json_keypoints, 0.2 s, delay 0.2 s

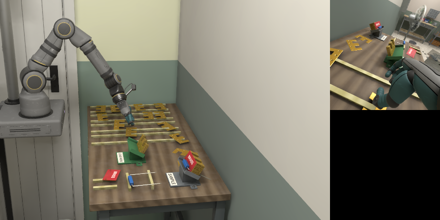R 494 -97 924, 45 2 -89, -8 -99 -6, 18, tips 14 18 91, 14 60 92, 6 36 62. Base. Camera 321 -1751 1626, 17 92 -36, 98 -17 3
{"arm": {"points": [440.5, -99.2, 1031.3, 495.6, -78.4, 925.1, 492.5, -115.8, 922.8], "thumb": [13.9, 18.2, 90.7], "index": [13.8, 60.3, 91.7], "middle": [5.6, 36.3, 62.1]}, "base": [0.0, 0.0, 0.000]}

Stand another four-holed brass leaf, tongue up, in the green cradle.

{"arm": {"points": [489.7, -56.1, 999.0, 497.6, -34.8, 879.7, 492.2, -72.1, 878.7], "thumb": [13.6, 17.7, 90.8], "index": [13.4, 60.2, 91.7], "middle": [5.6, 36.4, 62.3]}, "base": [0.1, 0.1, 0.000]}
